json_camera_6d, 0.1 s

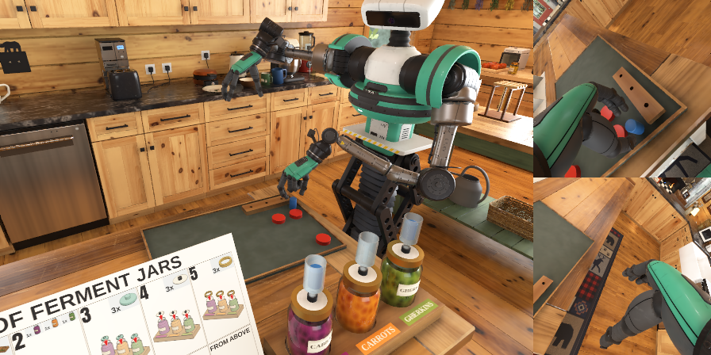R -72 -270 1129, -1 89 46, -89 21 -41, 96, tips 15 -12 123, 21 106 124, 4 106 125, -13 107 122, -28 104 102. L 89 51 1133, -1 88 47, 96 -12 25, 40, tips 15 -20 124, 24 -74 125, 6 -75 125, -10 -40 66, -21 -39 59. Base. Camera 1547, 1 -89 -46
{"right": {"position": [-0.072, -0.270, 1.129], "rotation": [0.463, 0.414, -0.784, -0.887, 0.207, -0.414], "gripper": 0.096, "thumb": [0.015, -0.012, 0.123], "index": [0.021, 0.106, 0.124], "middle": [0.004, 0.106, 0.125], "ring": [-0.013, 0.107, 0.122], "little": [-0.028, 0.104, 0.102]}, "left": {"position": [0.089, 0.051, 1.133], "rotation": [-0.281, -0.453, 0.846, 0.960, -0.123, 0.253], "gripper": 0.040, "thumb": [0.015, -0.020, 0.124], "index": [0.024, -0.074, 0.125], "middle": [0.006, -0.075, 0.125], "ring": [-0.010, -0.040, 0.066], "little": [-0.021, -0.039, 0.059]}, "base": [0.000, 0.000, 0.000]}

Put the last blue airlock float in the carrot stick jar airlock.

{"right": {"position": [-0.072, -0.270, 1.128], "rotation": [0.463, 0.413, -0.785, -0.886, 0.207, -0.414], "gripper": 0.096, "thumb": [0.015, -0.012, 0.123], "index": [0.021, 0.106, 0.124], "middle": [0.004, 0.106, 0.125], "ring": [-0.013, 0.107, 0.122], "little": [-0.028, 0.104, 0.102]}, "left": {"position": [0.089, 0.062, 1.140], "rotation": [-0.283, -0.453, 0.845, 0.959, -0.123, 0.255], "gripper": 0.033, "thumb": [0.015, -0.025, 0.124], "index": [0.024, -0.071, 0.125], "middle": [0.006, -0.071, 0.125], "ring": [-0.010, -0.040, 0.065], "little": [-0.021, -0.039, 0.059]}, "base": [0.000, 0.000, 0.000]}
